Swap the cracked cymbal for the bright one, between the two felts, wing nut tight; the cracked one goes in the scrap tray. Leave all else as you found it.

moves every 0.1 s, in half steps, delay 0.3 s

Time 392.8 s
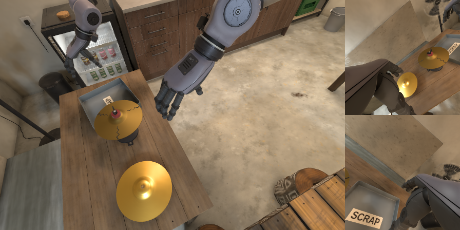C554 R393605399500600500409500458096t515488623i526605624m505606625r484606622l460602603e459525473 L496579327500600500591500542096t515512623i526395624m505394625r484394622l460398603e592503359

hold
R477494513498506510500t500503501i500497501m500496500r500496500l501497501
R441486531491516524500t500507501i499493501m500493500r501493500l501495503
R412478548487522533500t500510501i499490501m500490500r501490500l502493504
R402470554484522539500t500511501i499489500m500489500r501490500l501494503
R405462556482516541500t500511500i499490500m500489500r501489500l501494503
R409452558480514543500t500511500i499490500m500489500r501489500l501494502
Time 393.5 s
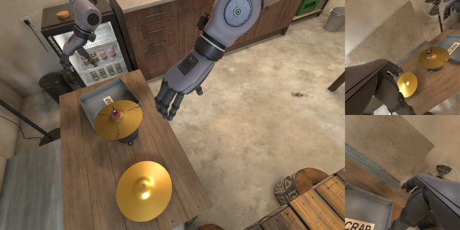C554 R381602405486599495407485467090t515495624i525598626m505600625r485599622l461598605e459528476 L496579327500600500591500542096t515512623i526395624m505394625r484394622l460398603e592503359

R413444560478508545500t500511500i499490500m500489500r501489500l501493502
R421438559476504545500t500511500i499489500m500489500r501489500l502492501
R433436557478496541500t500504500i500499500m500499500r500495500l502493500
R446432554480490539500t501515498i500494499m500497499r500496500l502493500
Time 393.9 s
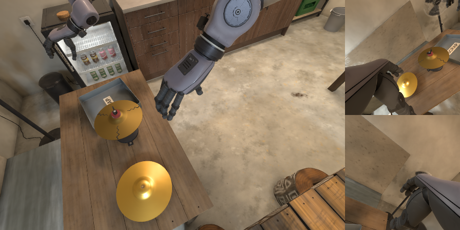C554 R361592416456588484414453481063t515508625i524585626m505586625r486586622l463589609e459532483 L496579327500600500591500542096t515512623i526395624m505394625r484394622l460398603e592503359

R456432552480486535500t500499500i500498500m500498500l500499500
R468436551483480529500t500501500m500496500l500498500
R480450541489480520500t500506499i500495500m500496500l500498500
R493470528495486512500t500499500i500499500m500499500
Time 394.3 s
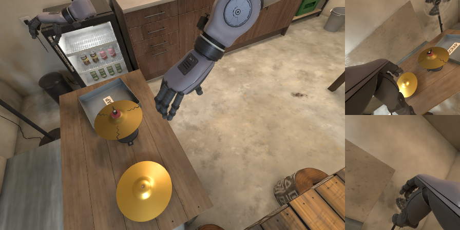C554 R347577426435569468431429485045t516519624i523578625m505581625r486579622l465580609e459536491 L496579327500600500591500542096t515512623i526395624m505394625r484394622l460398603e592503359

R499482514498490508500i500501500l500499500
R499484512498492506500e508506504
R499482516498492504500e514506495
R501484514498492502500
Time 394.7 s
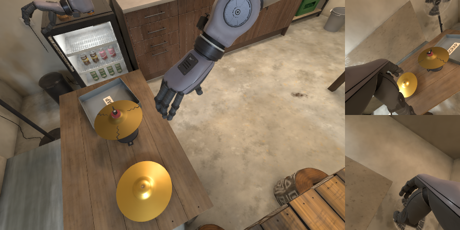C554 R345569432433560456441421482045t515518624i523577626m505578625r486579622l465579609e458538498 L496579327500600500591500542096t515512623i526395624m505394625r484394622l460398603e592503359

R499484518500490502500
R501478532502484502500
R508476544504476500500
R514480555510476492500
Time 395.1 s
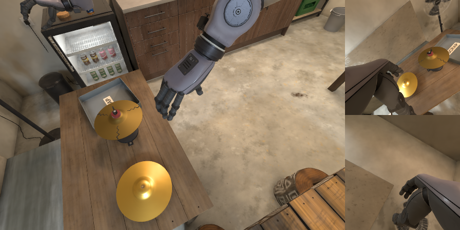C554 R344566435435558451444420479048t515515624i523578626m505578625r486579622l465579609e460539499 L496579327500600500591500542096t515512623i526395624m505394625r484394622l460398603e592503359

R513486561515480487500
R515492565517486483500
R515494575519492479500
R515496579521500477500
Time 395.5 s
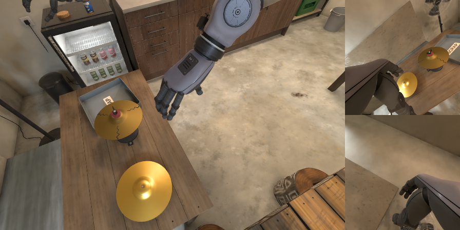C554 R347562446446564446446424464048t515515624i523578626m505578625r486579622l465579609e461541509 L496579327500600500591500542096t515512623i526395624m505394625r484394622l460398603e592503359

R512494583521508475500
R512492589521514475500
R510488593521520477500
R510484593519526479500
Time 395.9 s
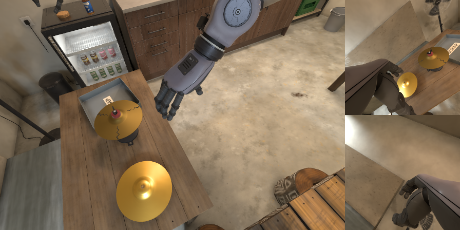C554 R350562462458579456435440453048t515515624i523578626m505578625r486579622l465579609e463543518 L496579327500600500591500542096t515512623i526395624m505394625r484394622l460398603e592503359

R510478591519532481500
R510472589517534485500
R510468585512536491500
R512466581510538492500
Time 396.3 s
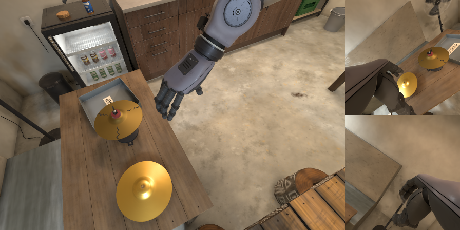C554 R353559483466591475419458459048t515515624i523578626m505578625r486579622l465579609e464543527 L496579327500600500591500542096t515512623i526395624m505394625r484394622l460398603e592503359

R511466571508536496500
R506478542506522498500
R503492514
R500500500
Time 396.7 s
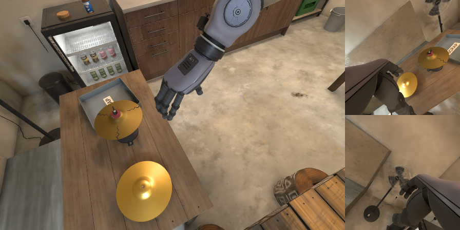C554 R355552501466594491409465479048t515515624i523578626m505578625r486579622l465579609e466543534 L496579327500600500591500542096t515512623i526395624m505394625r484394622l460398603e592503359

R498500498500500500500
hold
hold
R500502500 L498504504
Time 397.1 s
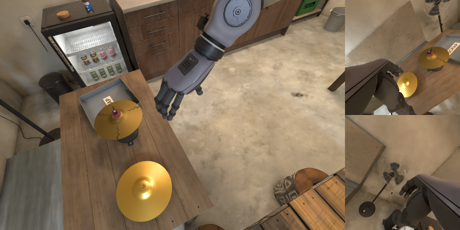C554 R355551503466594493408466482048t515515624i523578626m505578625r486579622l465579609e466543535 L496579327500600500591500542096t515512623i526395624m505394625r484394622l460398603e592503359

L491510512500502498500
L485514521502506498500
L479518531504510498500
L468520543506514498500
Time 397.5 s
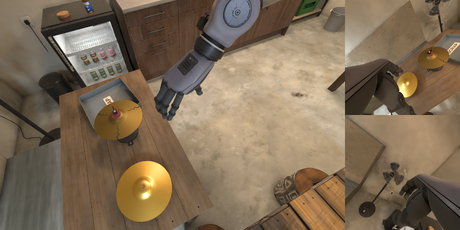C554 R355551502466594493408466482048t515515624i523578626m505578625r486579622l465579609e466543535 L495580328501600500591500542096t515512623i526395624m505394625r484394622l460398603e592506361

L451520560508520498500
L435514575510528500500
L418506592512536507500
L401492608514544511500
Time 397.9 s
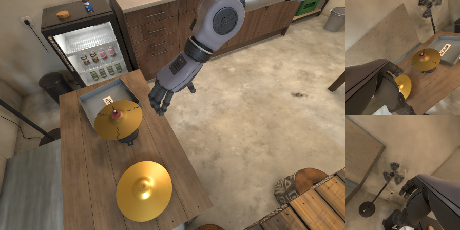C554 R355551502466594493408466482048t515515624i523578626m505578625r486579622l465579609e466543535 L489584336502600504595497533096t515512623i526395624m505394625r484394622l460398603e586522371

L391478619513552517500
L384460625511556523500
L386444625507560528500
L391430621505560532500
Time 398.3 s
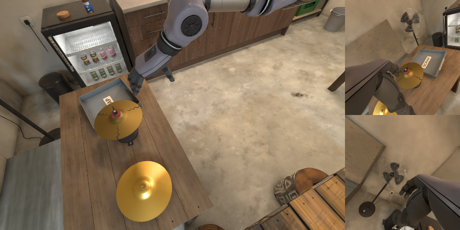C554 R355551503466594493408466482048t515515624i523578626m505578625r486579622l465579609e466543535 L469582358497599513600502502096t515512623i526395624m505394625r484394622l460398603e567540385

L403424610503556534500
L420426597501548534500
L438434579501540530500
L457448558499530524500
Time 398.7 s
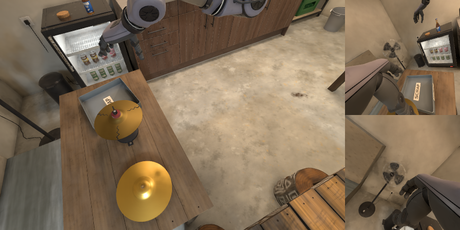C554 R355551502466594493408466482048t515515624i523578626m505578625r486579622l465579609e466543535 L445569383482596520589524462096t515512623i526395624m505394625r484394622l460398603e543548400

L472466535499520516500
L489486516
hold
L500500500500500500500
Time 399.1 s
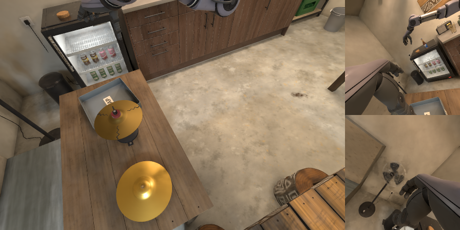C554 R355551503466594493408466482048t515515624i523578626m505578625r486579622l465579609e466543535 L434557397470592524572538442096t515512623i526395624m505394625r484394622l460398603e530548407

hold
hold
B500503503
B499511512
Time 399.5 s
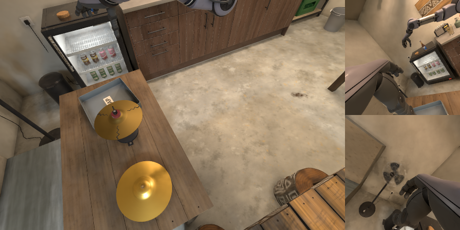C554 R355551502466594493408466482048t515515624i523578626m505578625r486579622l465579609e466543535 L434557397470592524571539441096t515512623i526395624m505394625r484394622l460398603e529548407

R502500498 B497523524
B494534536
B492545547
B491553556
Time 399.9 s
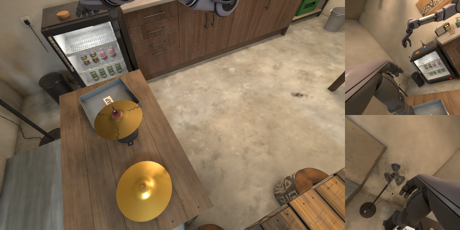C554 R356550493466594492409466479048t515515624i523578626m505578625r486579622l465579609e466543529 L438557391469592523573539444096t515512623i526395624m505394625r484394622l460398603e534548403

B490559562
B489563567
B487566571
B487567572
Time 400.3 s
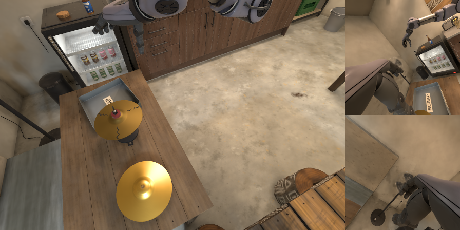C554 R368550449468594487413466465048t515515624i523578626m505578625r486579622l465579609e471543501 L465557360466592518581539456096t515512623i526395624m505394625r484394622l460398603e558548387

B487567571
B488563567
B490558562
B491550554
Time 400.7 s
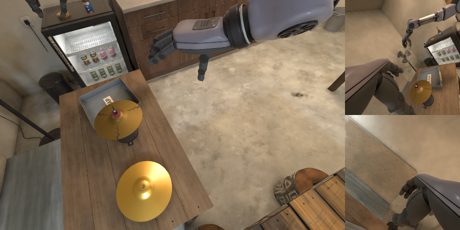C554 R395551393472594481422466448048t515515624i523578626m505578625r486579622l465579609e484543466 L508557327463592511588539474096t515512623i526395624m505394625r484394622l460398603e592548373

B493542545
B495531533
B495516521
B496505510
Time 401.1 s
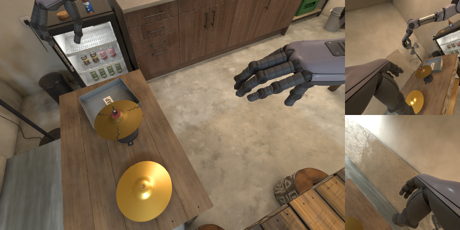C554 R423551354475594477431466436048t515515624i523578626m505578625r486579622l465579609e499543440 L546557307462592505592539488096t515512623i526395624m505394625r484394622l460398603e621548366

hold
hold
L500500498500500500500
hold
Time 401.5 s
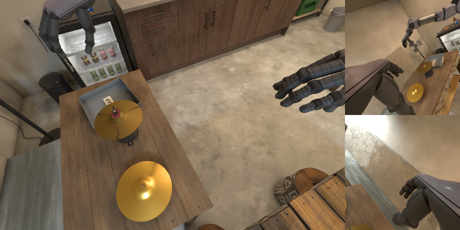C554 R430551347476594476434466433048t515515624i523578626m505578625r486579622l465579609e503543436 L554557305461592503592539492096t515512623i526395624m505394625r484394622l460398603e628548367

hold
hold
R500502500 L500502500
R500510500e500510500 L500510500e500510500
R500522500e500524500 L500522500e500524500
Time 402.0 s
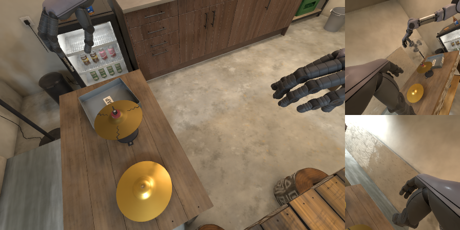C554 R430551347476594475434466433048t515515624i523578626m505578625r486579622l465579609e503543436 L554557305461592503592539492096t515512623i526395624m505394625r484394622l460398603e628548367

R500536500e500538500 L500536500e500538500
R500546500e500544500 L500546500e500544500
R500554500e504546502 L500554500e502544502
R500552500e504544502 L500552500e502544502
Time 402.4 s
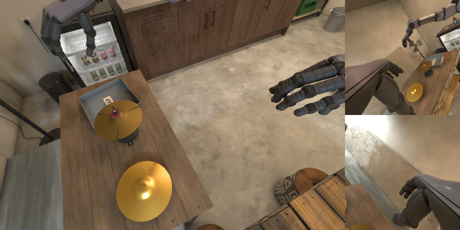C554 R430557347476594475434466433048t515515624i523578626m505578625r486579622l465579609e503547436 L554563305461592503592539492096t515512623i526395624m505394625r484394622l460398603e628552367

R500548500e502544500 L500548500e500544502
R500542500e500542500 L500542500e500542500
R500542500e500542500 L500542500e500542500
R500540500e500542500 L500538500e500542500
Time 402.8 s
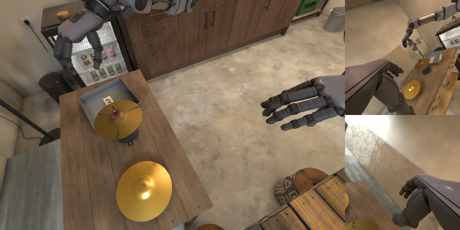C554 R430567347476594475434466433048t515515624i523578626m505578625r486579622l465579609e503556437 L554573305461592503592539492096t515512623i526395624m505394625r484394622l460398603e628561367

R500540500e500544500 L500540500e500544500
R500540500e500544500 L500540500e500544500
R500544500e500544500 L500544500e500544500
R500544500e500544500 L500546500e500544500
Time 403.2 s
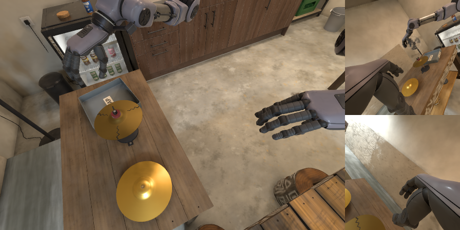C554 R430575347476594475434466433048t515515624i523578626m505578625r486579622l465579609e503565437 L554581305461592503592539492096t515512623i526395624m505394625r484394622l460398603e628570367

R500544500e500544500 L500544500e500544500
R500542500e500542500 L500542500e500542500
R500542500e500542500 L500542500e500542500
R500538500e498542500 L500538500e500542498
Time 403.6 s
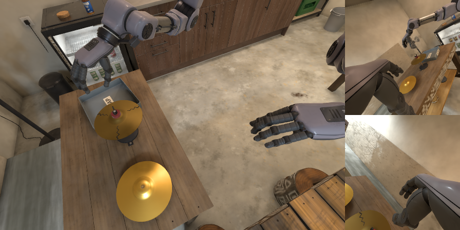C554 R430584347476594475434466433048t515515624i523578626m505578625r486579622l465579609e503575437 L554590305461592503592539492096t515512623i526395624m505394625r484394622l460398603e628580367

R500528500e496540498 L500528500e498540496
R500514500e496524498 L500514500e498526496
hold
hold
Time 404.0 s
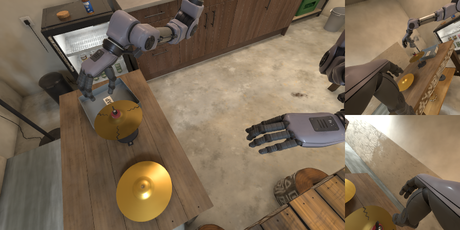C554 R430592347476594475434466433048t515515624i523578626m505578625r486579622l465579609e503583436 L554598305461592503592539492096t515512623i526395624m505394625r484394622l460398603e628588367

hold
L500502500
hold
R498510500
R496522498
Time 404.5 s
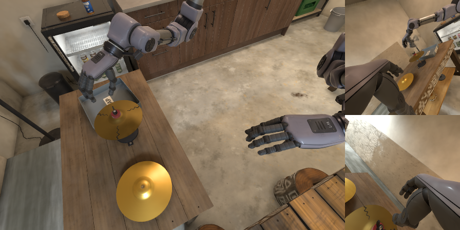C554 R430592347476594475434466433048t515515624i523578626m505578625r486579622l465579609e503584436 L554598305461592503592539492096t515512623i526395624m505394625r484394622l460398603e628590367

R496530498
R496530498
R496522500
R498510500
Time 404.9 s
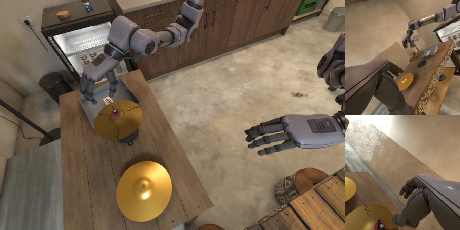C554 R429596347476594475434466433048t515515624i523578626m505578625r486579622l465579609e504585436 L554598305461592503592539492096t515512623i526395624m505394625r484394622l460398603e628590367

hold
hold
hold
hold
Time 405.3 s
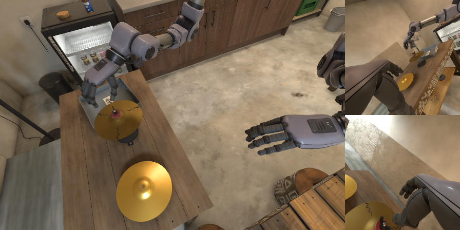C554 R429599347476594475434466433048t515515624i523578626m505578625r486579622l465579609e504585436 L554598305461592503592539492096t515512623i526395624m505394625r484394622l460398603e628590367

hold
R500516500510502490500
R502532500519502483500
R502538498523500477500
R500540498525500475500
R498542498523500477500
R496544498519500481500
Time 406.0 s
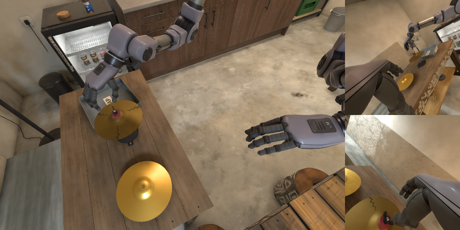C554 R430604347486598486431480431048t515515624i523578626m505578625r486579622l465579609e503584431 L554598305461592503592539492096t515512623i526395624m505394625r484394622l460398603e628590367

R494542500511500488500
R488534499504500496500
R486520503
R484506507
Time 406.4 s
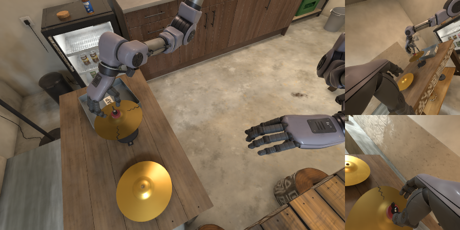C554 R429613347499600499429499429048t515515624i523578626m505578625r486579622l465579609e500581424 L554598305461592503592539492096t515512623i526395624m505394625r484394622l460398603e628590367

R482498505
R482498499
R482498491
R484498489t499502500
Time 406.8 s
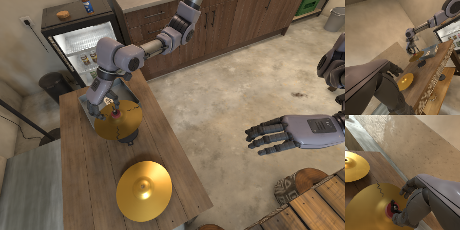C554 R426616348500600500429500429048t515515624i523578626m505578625r486579622l465579609e498580424 L554598305461592503592539492096t515512623i526395624m505394625r484394622l460398603e628590367

R484496491
R488496491t499505500
Rt499506500
Rt499506500
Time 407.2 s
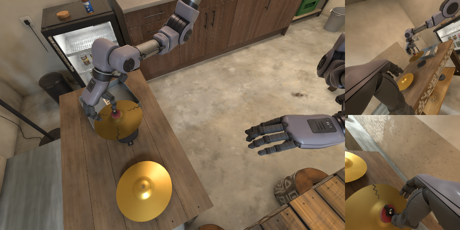C554 R423615347500600500429500429052t515512625i523578626m505578625r486579622l465579609e496578422 L554598305461592503592539492096t515512623i526395624m505394625r484394622l460398603e628590367

R498500498t500506500
Rt500506499
hold
Rt501505499
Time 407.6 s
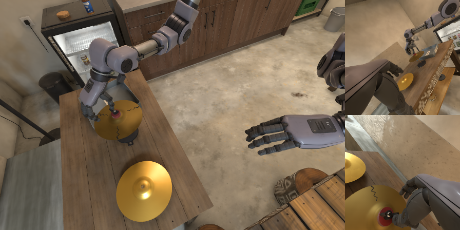C554 R422615346500600500429500429050t514514625i523578626m505578625r486579622l465579609e495578421 L554598305461592503592539492096t515512623i526395624m505394625r484394622l460398603e628590367

R498500496
R495502484t501504500
R495502474t501504500
R503502468
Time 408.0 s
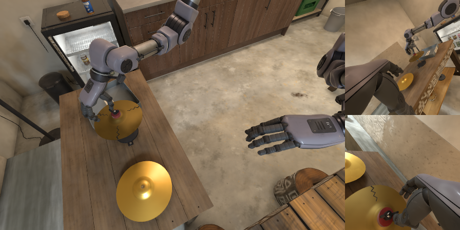C554 R422615346500600500429500429048t514516624i523578626m505578625r486579622l465579609e495578421 L554599305461592503592539492096t515512623i526395624m505394625r484394622l460398603e628590367

R515502471
R527504481t503502500
R532504493
R536504506t503498500
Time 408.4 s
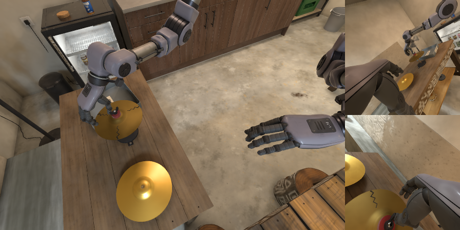C554 R422616340499600500430499429045t513518624i523578626m505578625r486579622l465579609e496577415 L554598305461592503592539492096t515512623i526395624m505394625r484394622l460398603e628590367

R531504517t503496501
R519504527t502495501
R507502534t500493501
R493500534t499494500
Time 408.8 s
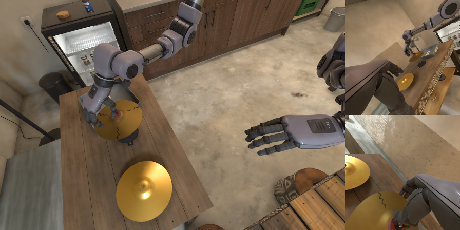C554 R429616341499600500429499429042t516521624i523578626m505578625r486579622l465579609e501580417 L554598304461592503592539492096t515512623i526395624m505394625r484394622l460398603e628590367

R483498527t498494500
R473498517t497495500
R468498507
R468498495t496499500
